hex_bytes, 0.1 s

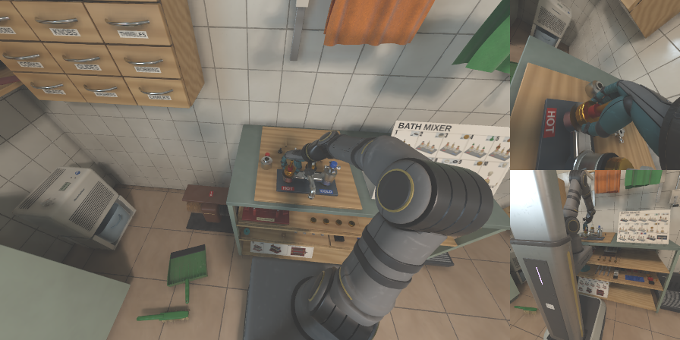R 135 555 459, 0 100 0, -72 0 70, 33, tips 8 15 104, 19 62 105, 3 61 105. Base. Camera 1405, 0 77 63, 100 0 0

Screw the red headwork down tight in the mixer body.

7FC7FE7FE7FF8007DCC597D27A682D7FA8368097FE81D802800800800
